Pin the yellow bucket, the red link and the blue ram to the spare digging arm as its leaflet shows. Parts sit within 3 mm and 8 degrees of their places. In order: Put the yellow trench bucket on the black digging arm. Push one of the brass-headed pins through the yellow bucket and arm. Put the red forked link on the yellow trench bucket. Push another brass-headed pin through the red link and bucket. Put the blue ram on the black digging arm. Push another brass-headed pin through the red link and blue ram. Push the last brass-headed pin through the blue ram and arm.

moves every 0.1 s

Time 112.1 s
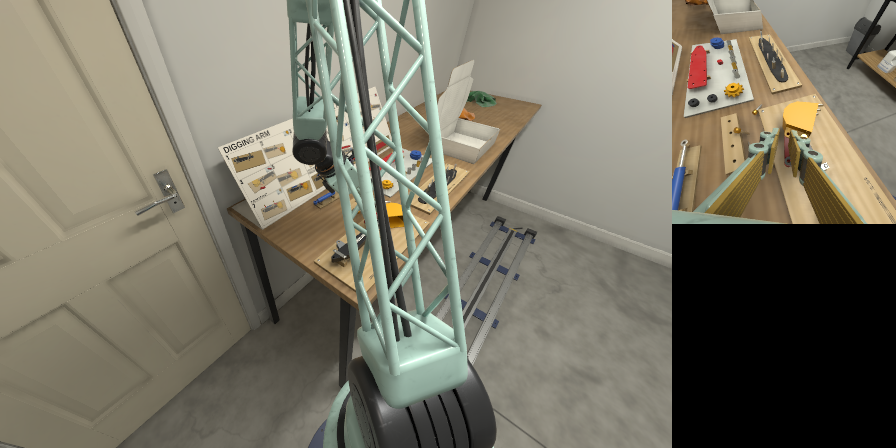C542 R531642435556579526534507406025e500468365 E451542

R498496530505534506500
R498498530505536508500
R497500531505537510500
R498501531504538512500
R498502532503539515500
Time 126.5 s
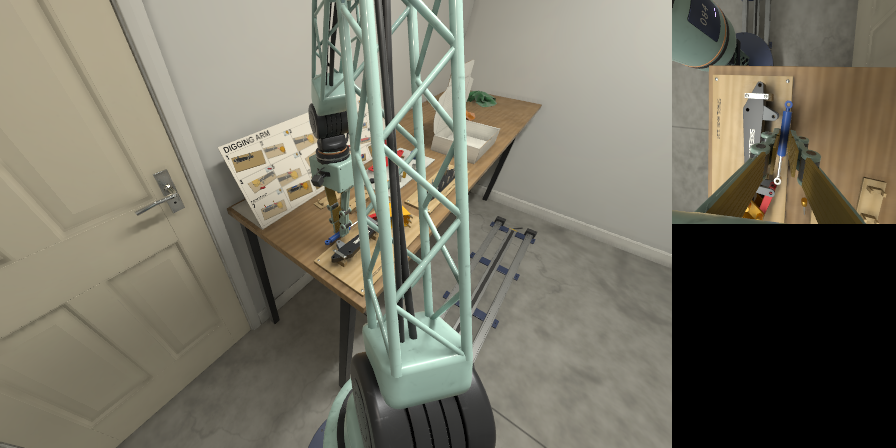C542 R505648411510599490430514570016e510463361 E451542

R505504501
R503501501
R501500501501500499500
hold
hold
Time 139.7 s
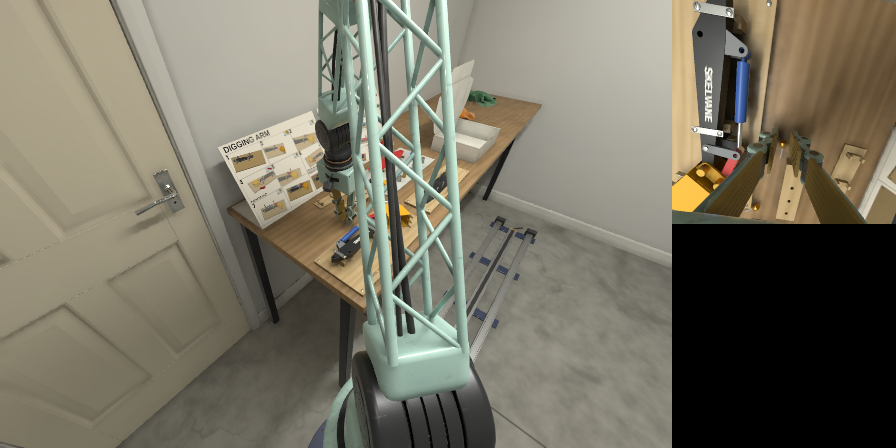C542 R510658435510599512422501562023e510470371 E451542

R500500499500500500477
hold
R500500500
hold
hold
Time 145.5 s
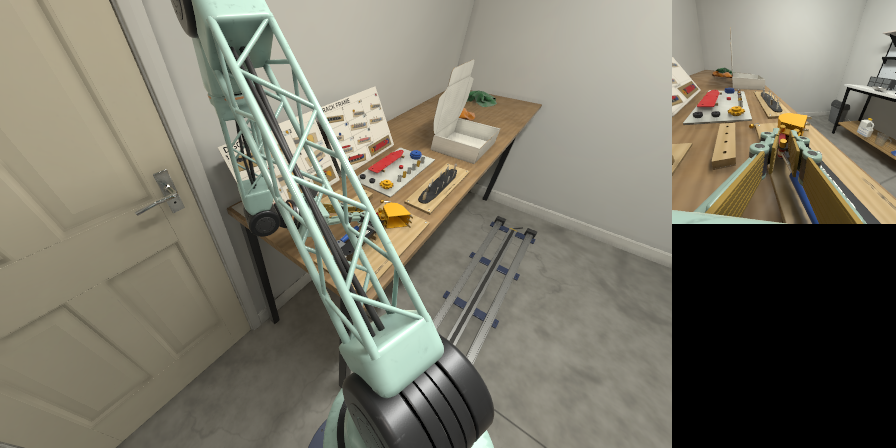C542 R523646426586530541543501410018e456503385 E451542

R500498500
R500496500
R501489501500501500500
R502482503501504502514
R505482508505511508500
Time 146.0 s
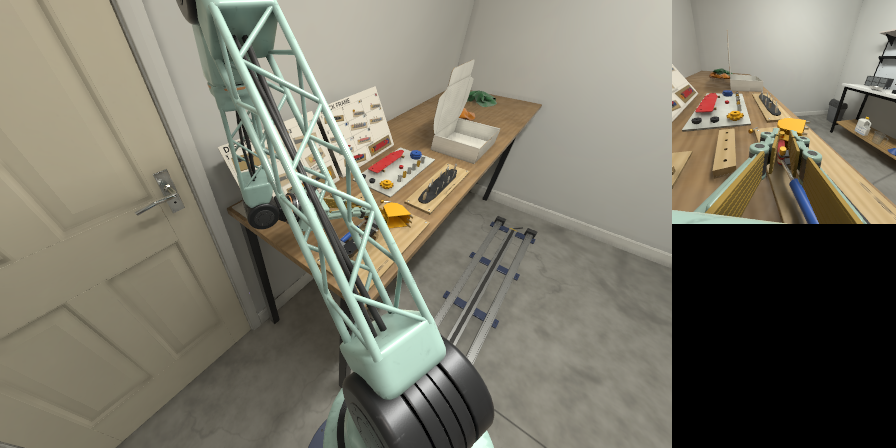C542 R524640427587532538539503408022e458498382 E451542

R509487514509520515500
R513496522512529521500
R516502527514535526500
R516506530516536529500
R516506529516535529500
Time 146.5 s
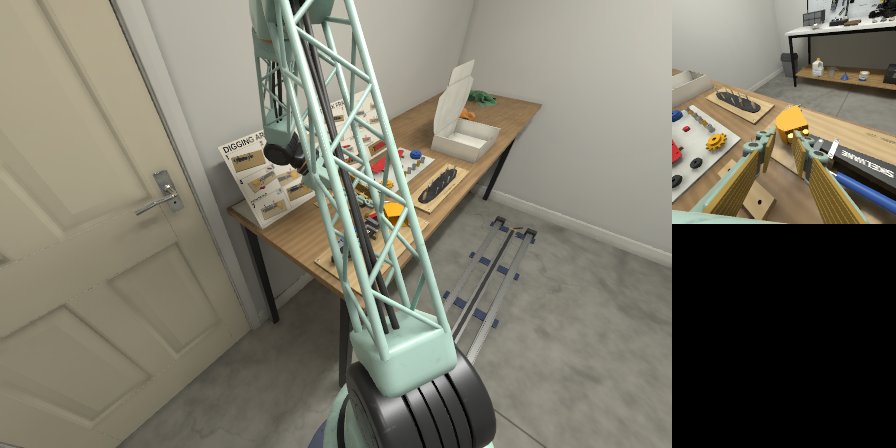C542 R531640439578562501477529407032e483486383 E451542

R516506528516533528500
R516506529516531527500
R517506529516531527500
R517507530516532527500
R518507532517533527500
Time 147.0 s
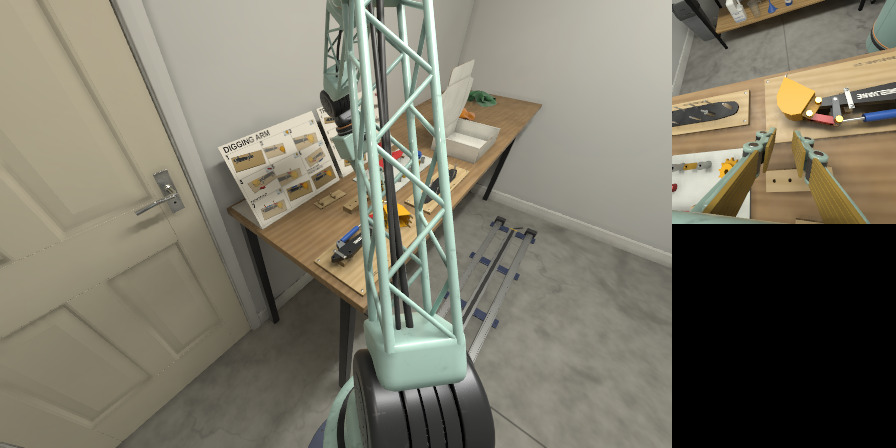C542 R539643455537592486419525447032e513481385 E451542

R518507534518534527500
R519508534518533525500
R516511527514526520500
R511511517510517513500
R504508508506508507500
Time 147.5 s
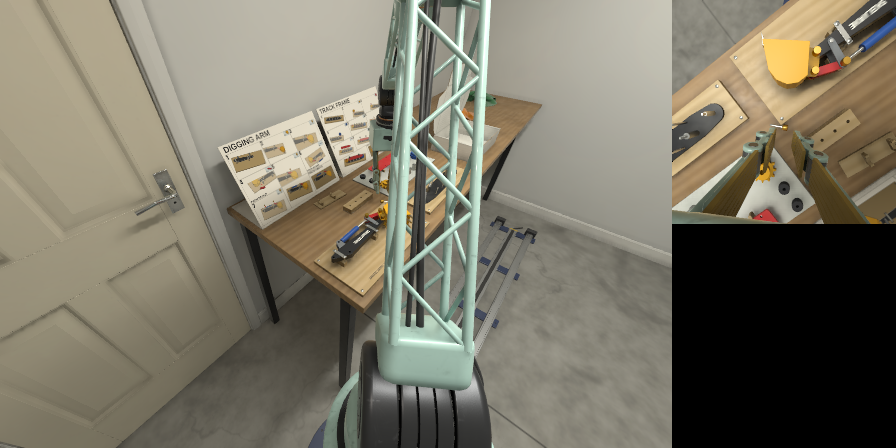C542 R546647468503600497400502492032e536481385 E451542

R501505502
hold
hold
hold
hold
hold
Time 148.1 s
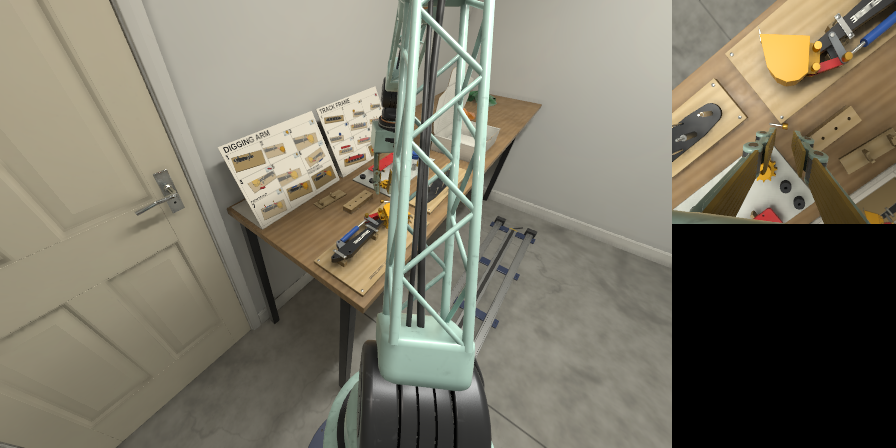C542 R546648468500600500400500494032e538481385 E451542

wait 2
R500502499500500500488
R500505499
R500511500
R500517500
R500517500
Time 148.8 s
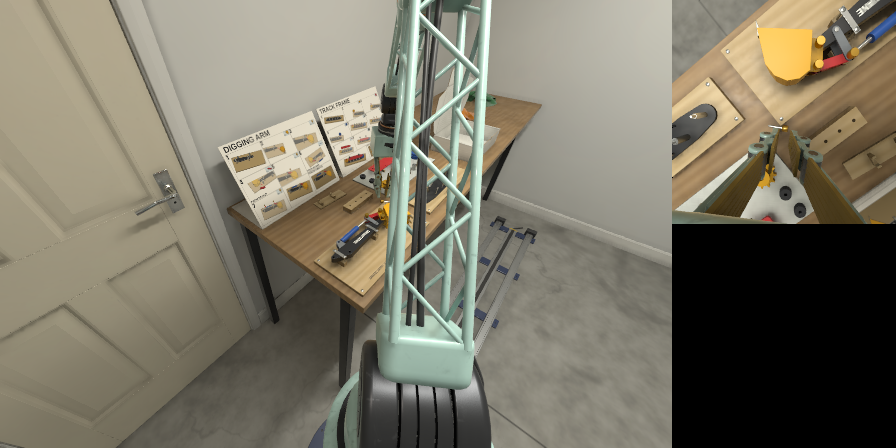C542 R546654468500600500400500494020e538482387 E451542

R500514500
R500508500
hold
hold
R500500501500500500480
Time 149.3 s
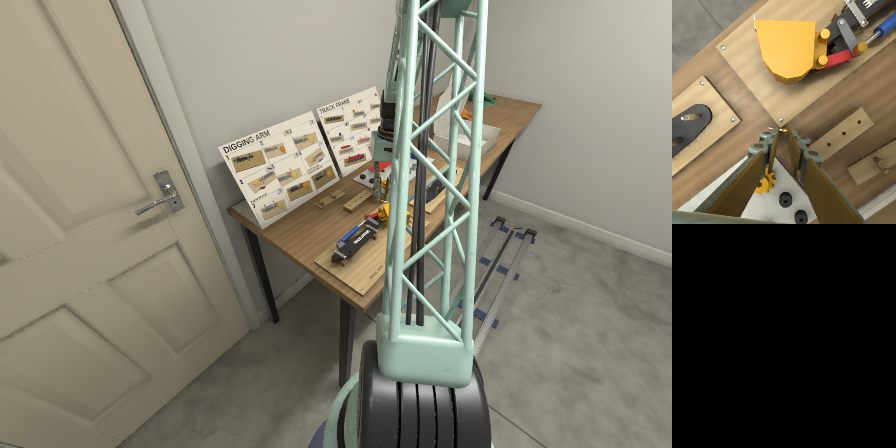C542 R546657468500600500400500494020e538484389 E451542

hold
hold
hold
hold
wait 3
R500498500
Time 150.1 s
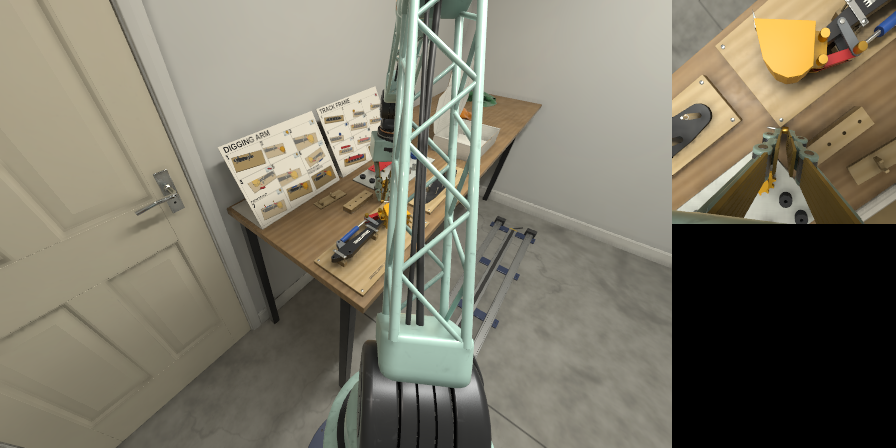C542 R546657468500600500400500494011e538485390 E451542

R499495499500499500500
R497490498500498500500
R493486495500496500500
R482488486500489500500
R471493478500482500500
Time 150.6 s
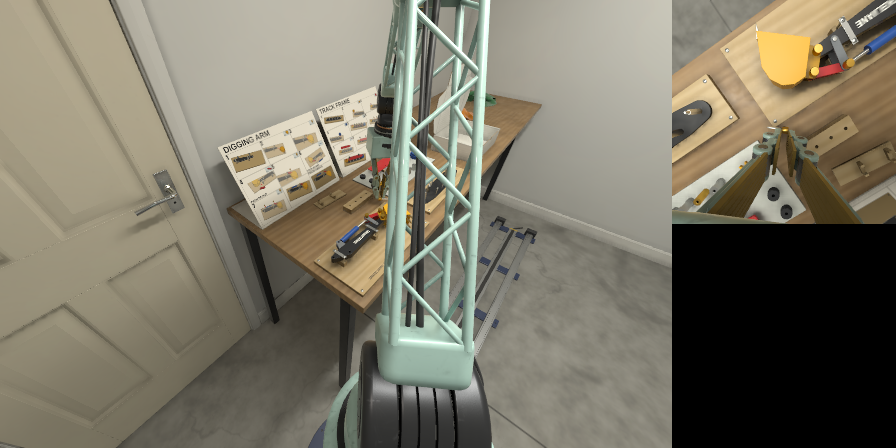C542 R542652466500600500401500486011e536481386 E451542

R463497472500478500500
R461499470499476500500
R461500470498475500500
R461500470498475501500
R460500470498475501500
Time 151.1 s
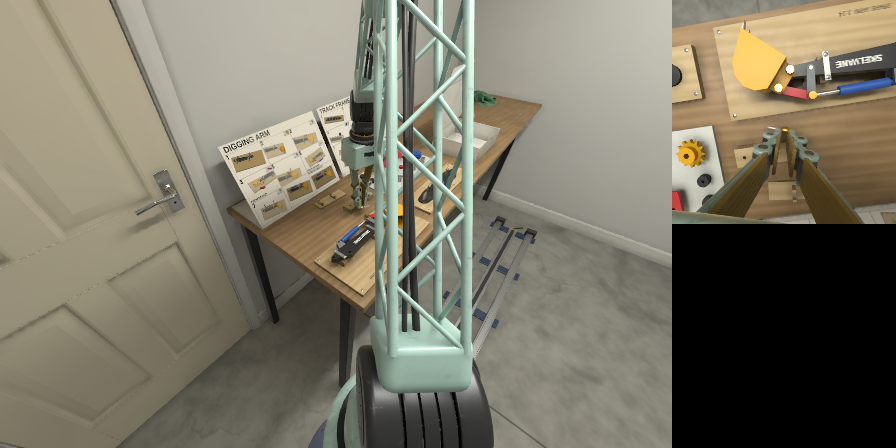C542 R523651451501600501416502445011e524473377 E451542

R461500470498476501500
R467504475499480501500
R476507481499485502500
R487511490499492502500
R495513496498497501500
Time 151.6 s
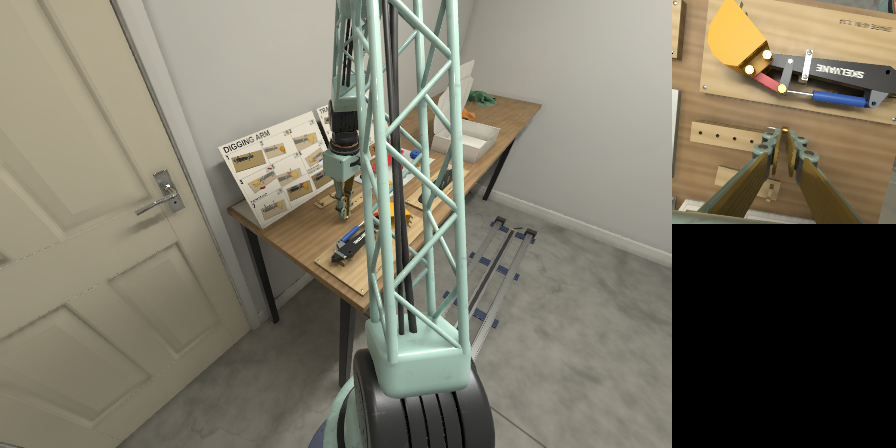C542 R508654439501600501438501422011e515471373 E451542

R500510501
R501505501
hold
hold
R500500500
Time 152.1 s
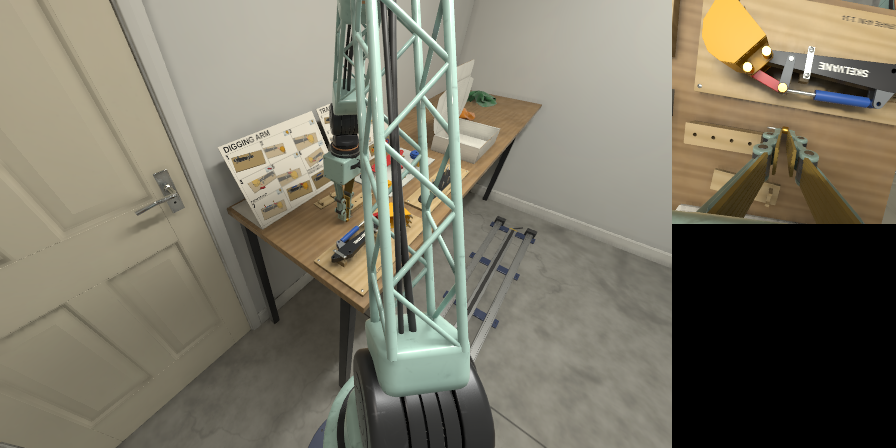C542 R508657439501600500438500422010e515473376 E451542

hold
hold
R500500500500500500511
hold
hold
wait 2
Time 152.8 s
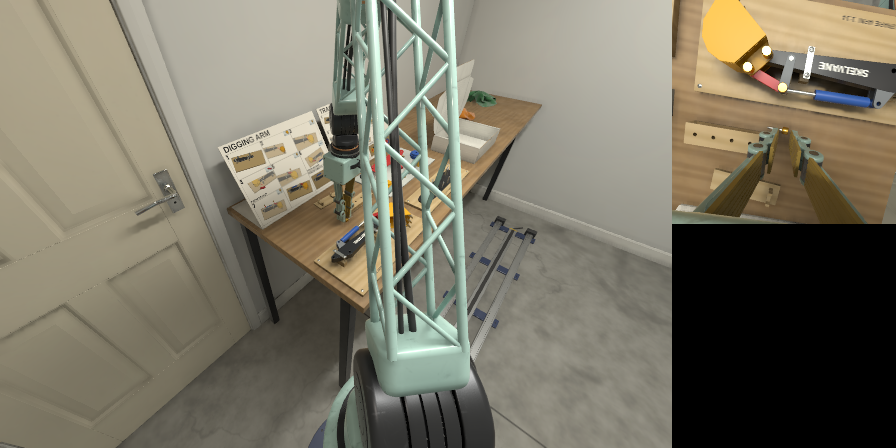C542 R508657439501600500438500422022e515473376 E451542

hold
hold
hold
R500499500
R500497500
R500492500501504500500
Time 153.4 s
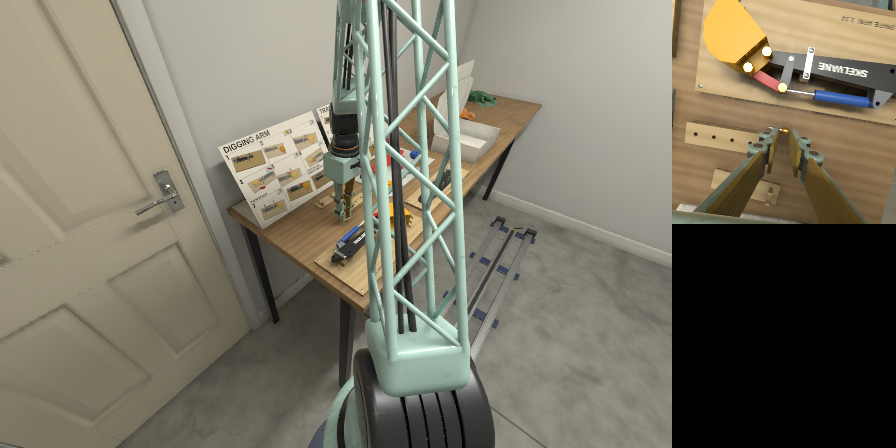C542 R508656439501600500437500422022e515472375 E451542

R500489499501510500510
R500489497502518499500
R500492497502526498500
R500494497503531498500
R500495497503533498500
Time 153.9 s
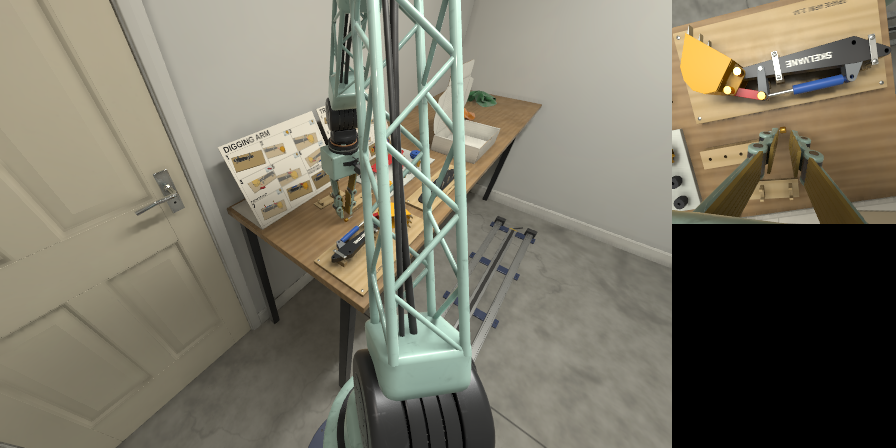C542 R508651438503600503414504449022e515469370 E451542

R499496495504533499500
R499496495504533499500
R500496496504534500500
R500496497504534500500
R501496496505534501500
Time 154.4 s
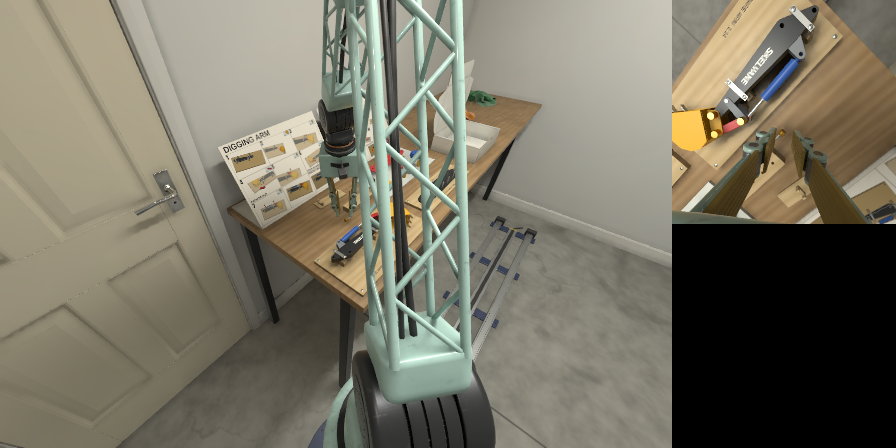C542 R508649436507599508401506515032e513466366 E451542

R500496496505533501500
R500497496505532501500
R499499496505529501500
R500503497504521501500
R500506499502513501500
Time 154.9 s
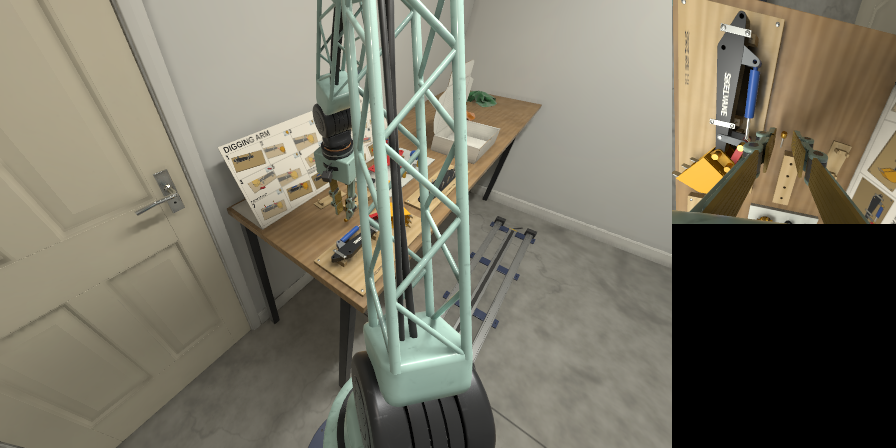C542 R508648434510599512418501558032e511464363 E451542

R500506500
R500503500
R500501500500500500500
R500501500
hold
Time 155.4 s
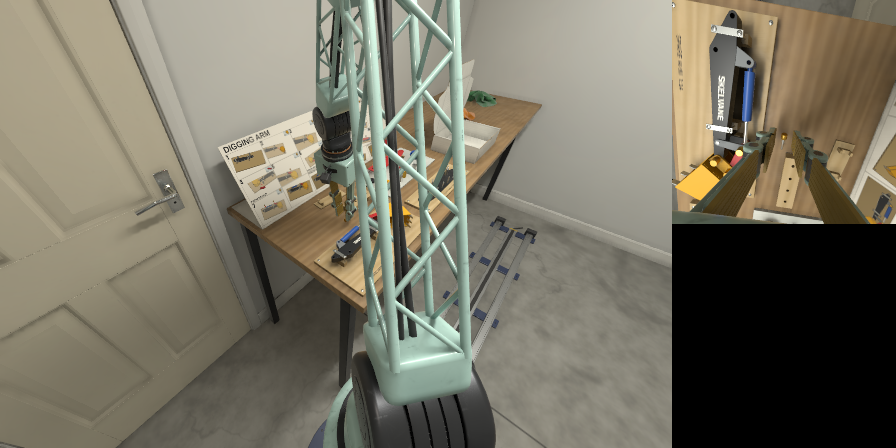C542 R508650434510599512422501562032e511465364 E451542

hold
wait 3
R500501500500500500491
R500504500500501500500
R499511501500503500500
R499517501501505500500
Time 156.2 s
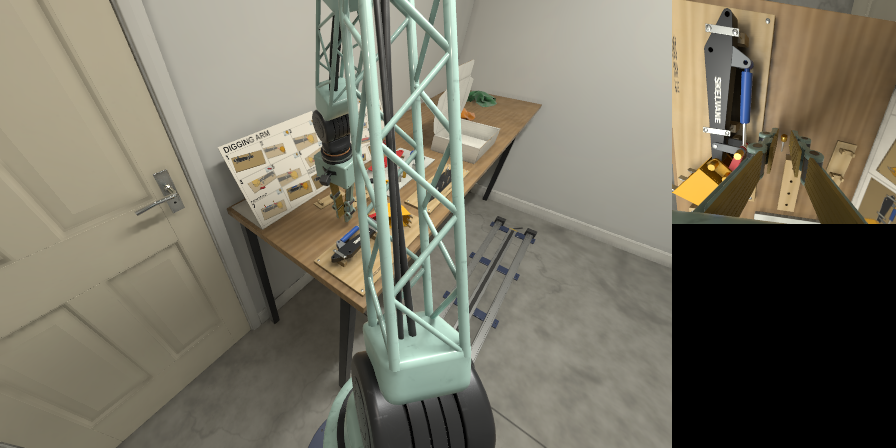C542 R508653434510599512424500564023e510467366 E451542

R499518501
R499514499
R499507500500500501500
R500503500
hold
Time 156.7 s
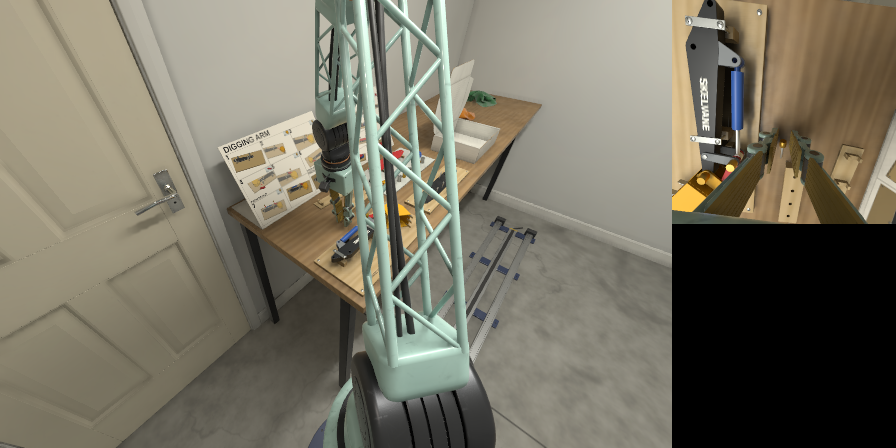C542 R508658434510599512425500566023e509470371 E451542

hold
hold
R500500500500500500477
hold
hold
hold
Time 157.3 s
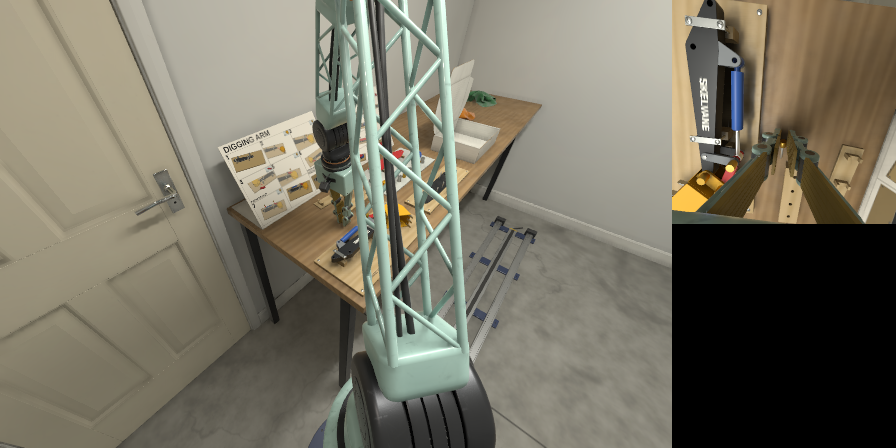C542 R508658434510599512425500566012e509470371 E451542

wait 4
R500499499
R500497499500499499500
R499492496497493497500
R498488491494485494500
R495485484490474489500
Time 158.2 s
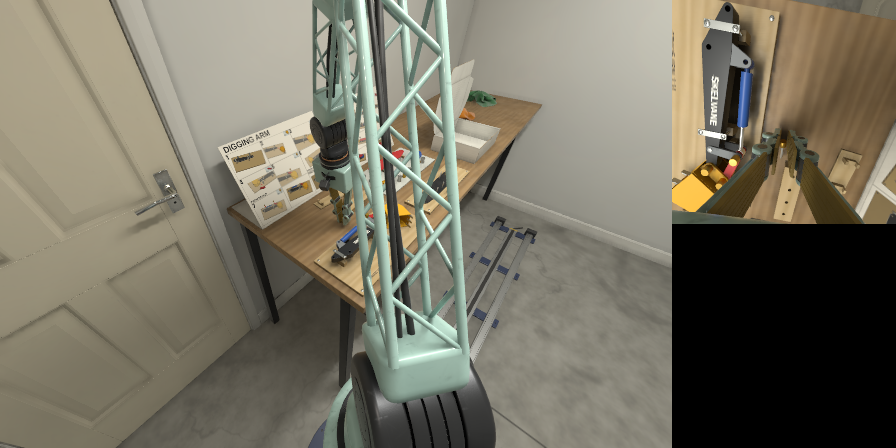C542 R507655432513599509418505558012e508468368 E451542

R494485480486465485500
R494485477482460482500
R494486476480459480500
R494487476478460479500
R494487477477461479500
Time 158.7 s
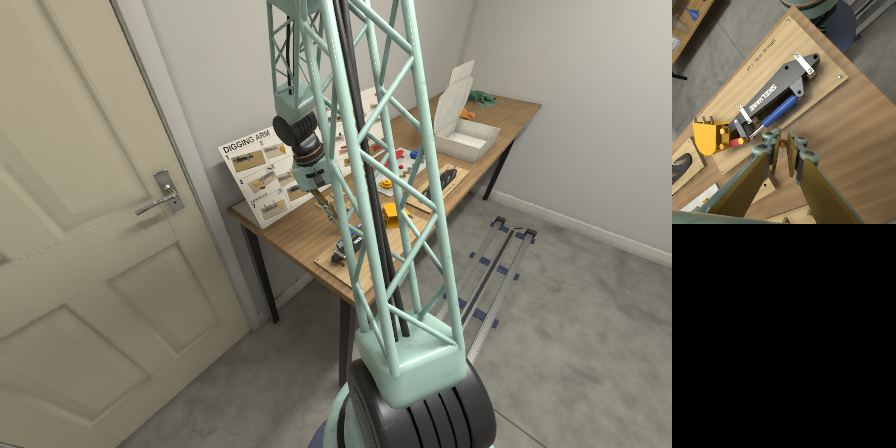C542 R505648420539592499409538487012e494469365 E451542

R494487478475462478500
R494487477474463478500
R494487478473464476500
R495487478472466475500
R495488479471468473500
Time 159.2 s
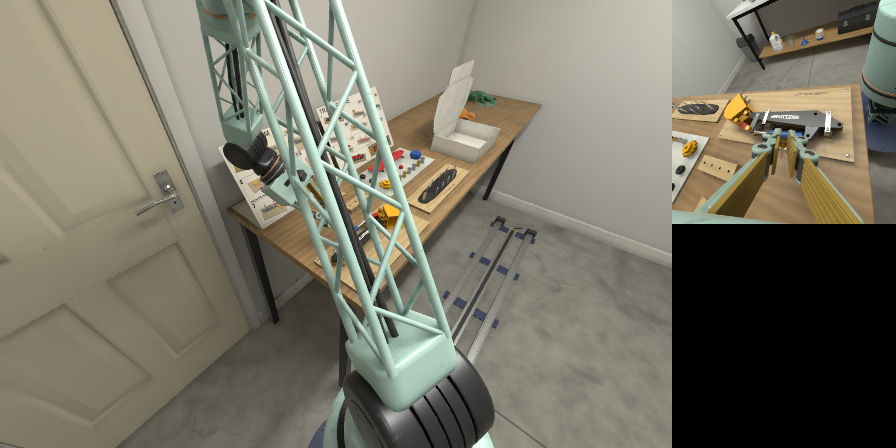C542 R502641409572570499458542419012e471477364 E451542

R495488479471470472500
R494490481472472472500
R495492483474476473500
R497498487480484479500
R498503492488491486500
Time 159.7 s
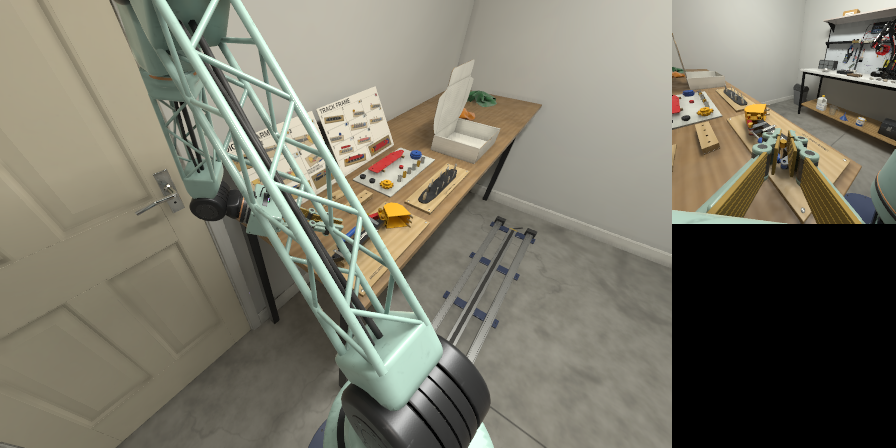C542 R500636400592537512511507401012e444493365 E451542

R499505497494496493500
hold
hold
R500501500
hold
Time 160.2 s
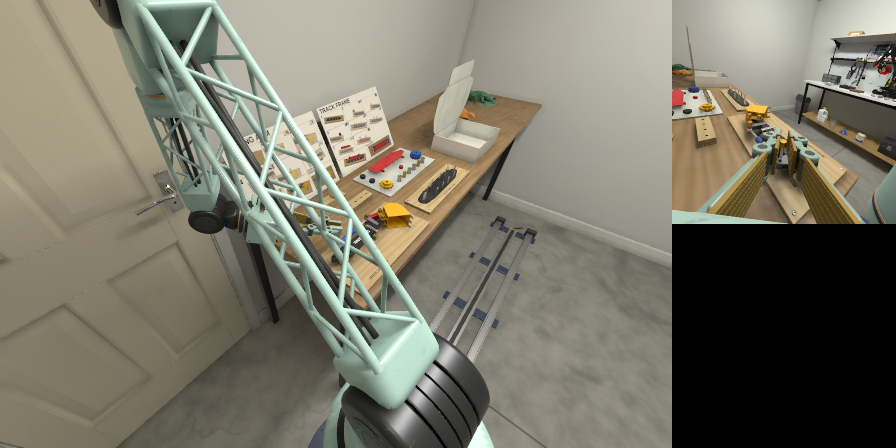C542 R499637399594530515516498401012e439498366 E451542

hold
hold
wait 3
R500501500
R500503500
R500506500
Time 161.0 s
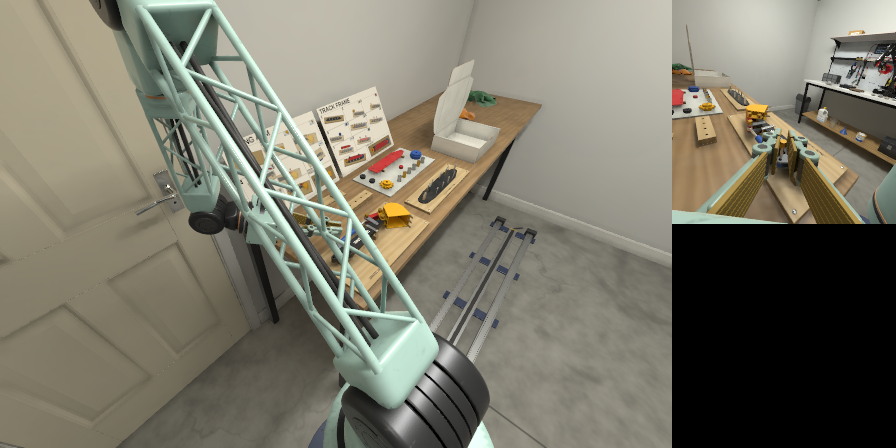C542 R499638399594530515516499401012e439498366 E451542

R500508500
R500509500
R500510500
R500512500
R500513500
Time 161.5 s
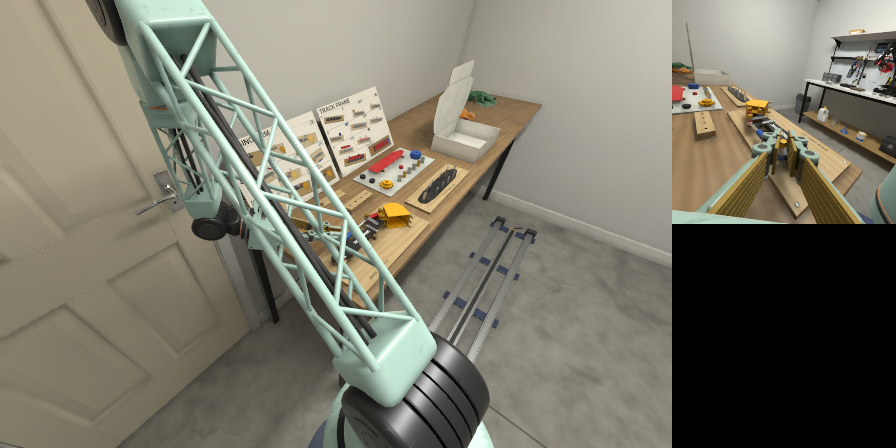C542 R499643399594529515516499401012e436503369 E451542

R500511500
R500508500
hold
R500502500
hold
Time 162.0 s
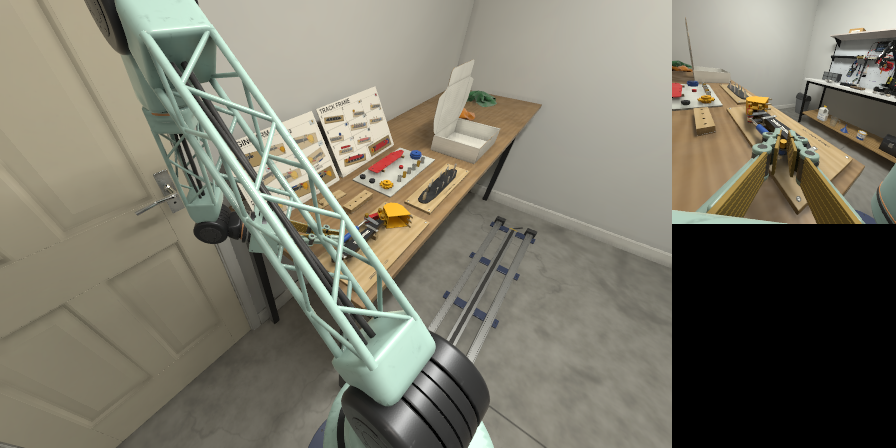C542 R499647399594530515516499401012e435506370 E451542

hold
R500501500500500500510
R500501500500500500506
hold
hold
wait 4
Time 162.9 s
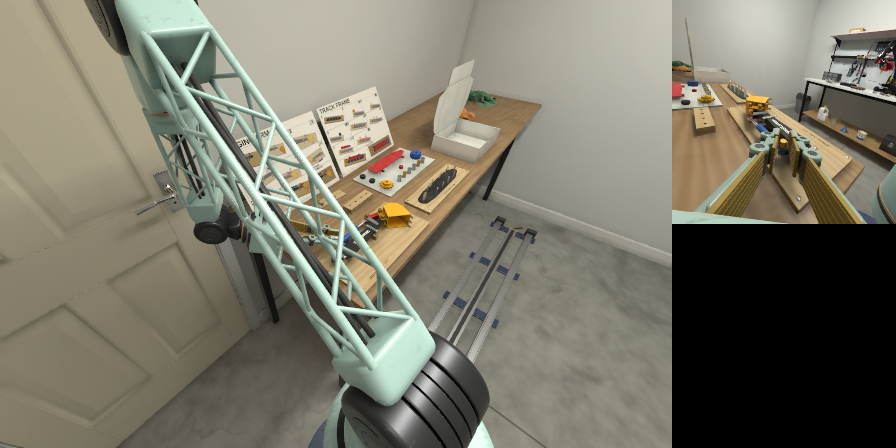C542 R499647399594529515516499401018e435506371 E451542

R500498500
R500495500
R499487500
R497477500500500500540
R493465499500500500540
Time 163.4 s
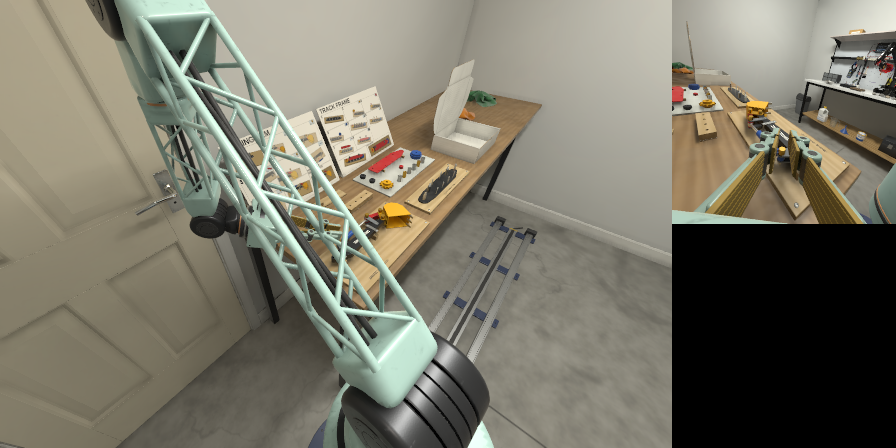C542 R499642399594530515516499401018e437501368 E451542

R489458498500500500540
R488459497501500499540
R489466498501500499540
R493479499500500498540
R498490500500501498540
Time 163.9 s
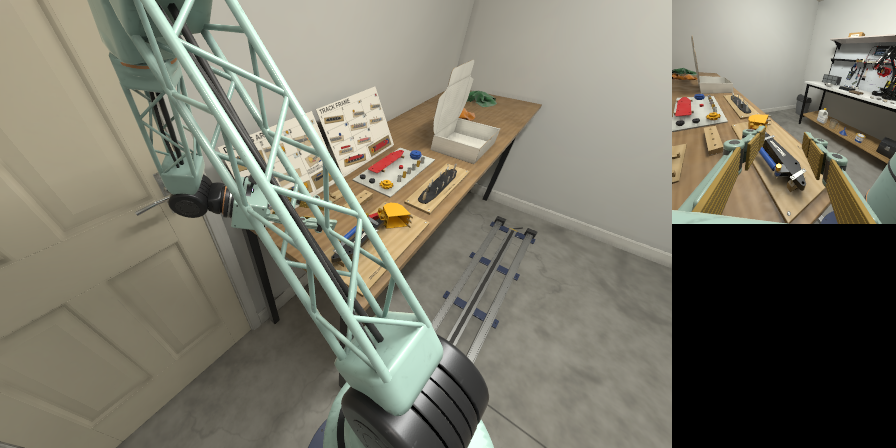C542 R493623398594531516517499401080e444486356 E451542

R500498501500501498527
R500500500
hold
hold
hold
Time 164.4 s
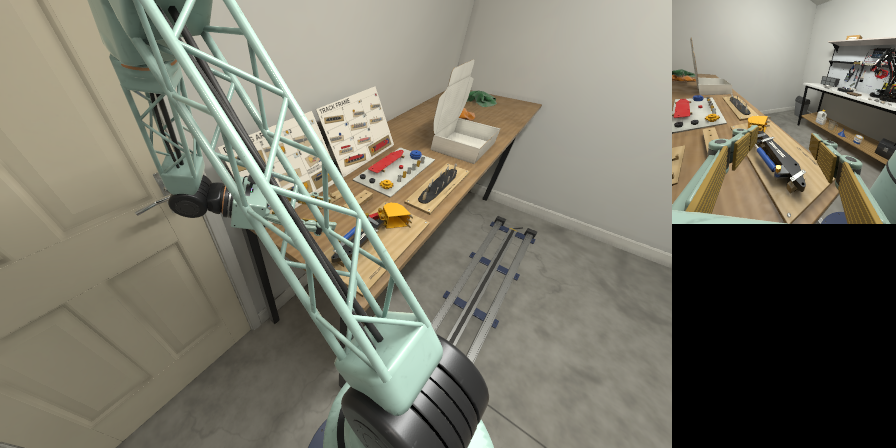C542 R493623398594530515516499401100e444487357 E451542

hold
hold
hold
hold
hold
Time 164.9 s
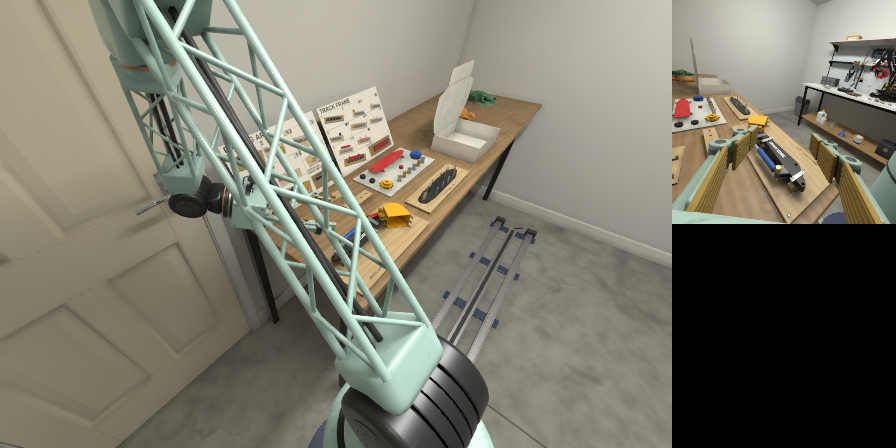C542 R493623398594529515516499401100e444487357 E451542

hold
